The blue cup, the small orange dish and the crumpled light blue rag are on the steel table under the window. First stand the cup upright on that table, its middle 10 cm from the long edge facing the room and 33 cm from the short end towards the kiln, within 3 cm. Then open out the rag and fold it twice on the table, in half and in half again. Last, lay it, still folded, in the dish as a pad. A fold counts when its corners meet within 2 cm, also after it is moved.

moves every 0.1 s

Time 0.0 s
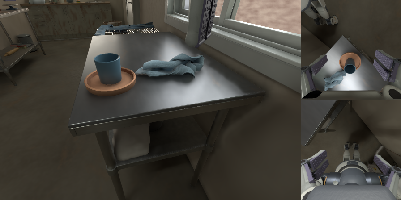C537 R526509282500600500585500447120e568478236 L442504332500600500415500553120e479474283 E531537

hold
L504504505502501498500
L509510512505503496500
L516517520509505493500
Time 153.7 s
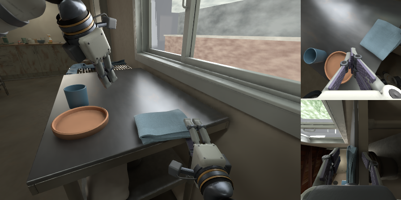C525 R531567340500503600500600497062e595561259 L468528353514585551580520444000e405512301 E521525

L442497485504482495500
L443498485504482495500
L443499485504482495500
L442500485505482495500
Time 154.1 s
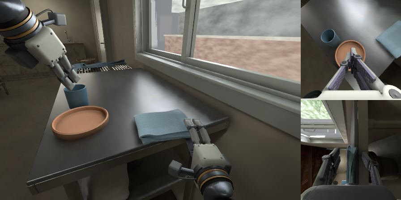C525 R531567340500503600500600497062e595561259 L444527346507580560593516468000e390521290 E521525

L442501485505483496500
L441502484504483496500
L441503484504483495500
L442503484504483495500
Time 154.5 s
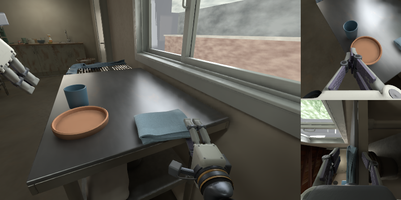C525 R531567340500503600500600497062e595561259 L420528340498575566599510491000e380533279 E521525

Re500499500 L442503484505483495500e487525470
Re499503499 L443503485504483496500e489520468
L445503485504483496500e491517468
L455502488504486497500e494514475
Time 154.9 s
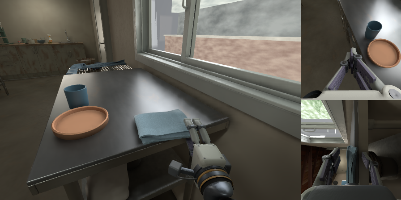C525 R531567340500503600500600497062e595562259 L397529335488571569599502514000e375543266 E521525

L467501491503490498500e495508482
L482501495
L493501498500498500500
hold
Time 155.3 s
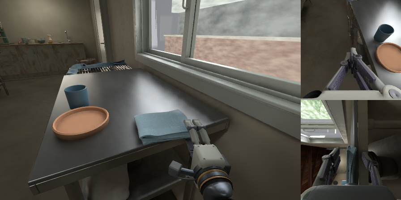C525 R531568341500503600500600497062e595562259 L389530332484569570597500523000e374546262 E521525

hold
R500500500500500500460
R500500500500500500460
R500500500500500500460
hold
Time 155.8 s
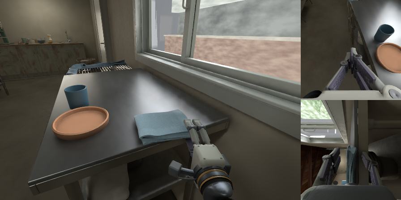C525 R531568341500503600500600497055e595562259 L389530332483569570597500523000e374545262 E521525

R500500500500500500460
R500500500500500500460
R500500500500500500490
R500500500500500500490
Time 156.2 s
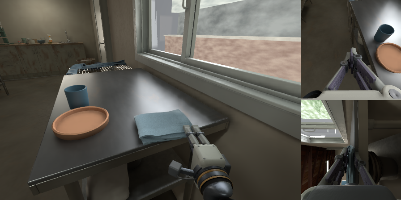C525 R531567341500503600500600497011e595562259 L389530332483569570597500523000e374545262 E521525

R500500500500500500492
R500500500500500500495
R500500500500500500495
R500500500500500500494
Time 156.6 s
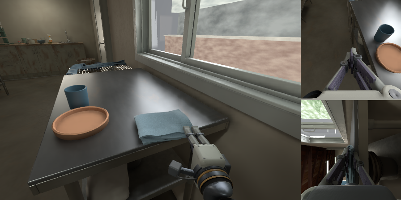C525 R531567341500503600500600497010e595562259 L389530332483569570597500523000e374545262 E521525

R500500500500500500495
R500500500500500500495
R500500500500500500495
hold
hold
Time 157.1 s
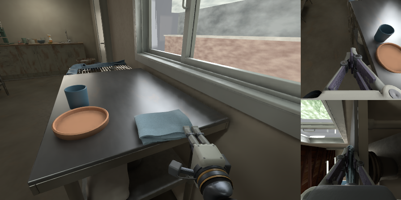C525 R531567341500504600500600496010e595562259 L389530332483569570597500523000e374545262 E521525

hold
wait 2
R498490500
R495479501
R493471502500499500500
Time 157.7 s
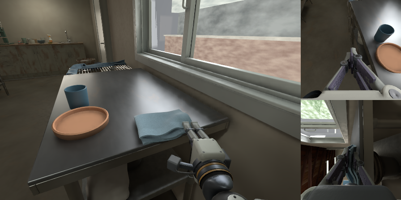C525 R530562341500504600500600496010e594559260 L389530332483569570597500523000e374545262 E521525

R492469502501498501500
R488466504502496501500e497485508
R484463505502495501500e495483509
R482463506502493500500e496481508
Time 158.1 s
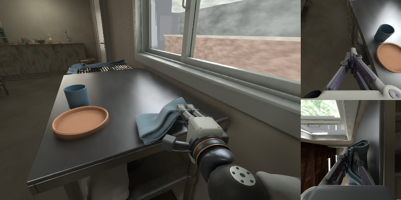C525 R525548342494503600500600497010e593552264 L389530332483569570597500523000e374545262 E521525

R480461507503492500500e495478507
R477463508503490501500e494480507
R474462508503489501500e493480507
R471465507503487501500e492482506
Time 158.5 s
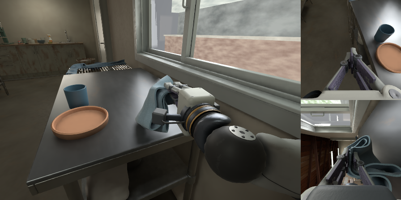C525 R515532346480500598500600500010e590543267 L389529332483569570597500523000e374545262 E521525

R469465507504486501500e491483506
R465468508504485501500e489485506
R462472507504484502500e487488507
R459475504504484502500e484491508
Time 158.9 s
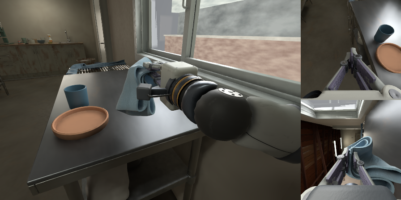C525 R500520349460495592497600505010e585536270 L389530332483569570597500523000e374545262 E521525

R457483501503484502500e481495510
R456488498503485502500e479499510
R454494496503486502500e477502510
R454497494503487502500e475505510
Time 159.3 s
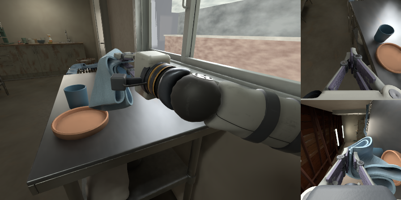C525 R482515349443491582494600507010e576534274 L389530332483569570597500523000e374545262 E521525

R454501493502488502500e473507510
R454501493502488502500e472508509
R455501493502488502500e471507508
R456502493502489501500e471507506
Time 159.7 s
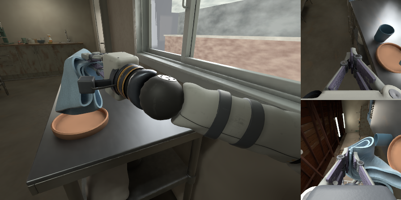C525 R463515346430488571491599508010e565535278 L389529332483569570597500523000e374545262 E521525

R457503493502489501500
R459503494502490501500
R461505495501490501500
R463505495500491501500
